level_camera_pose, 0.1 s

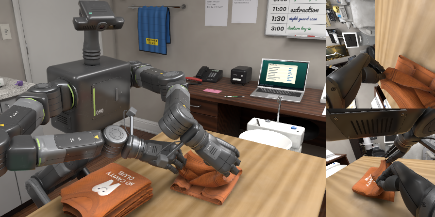R 43 456 804, 51 66 54, 83 -24 -50, 0, tips 13 47 123, 21 48 125, 1 52 128, -12 47 122, -28 49 109. L 170 453 727, 41 69 60, -68 -21 71, 0, tips 15 -38 126, 23 -53 126, 5 -53 126, -13 -47 121, -27 -49 109. Base. Camera 543, -1 34 94, 100 2 0
R511614451551566554583476450000t500500500i500500500m500500500r500500500l500500500 L543613432541569560432479571000t500500500i500500500m500500500r500500500l500500500 B500500500

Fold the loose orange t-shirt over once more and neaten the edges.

R511614451551566555584476451000t507532481i498483492m505485492l500501500 Lt504458478i496524488m500512494
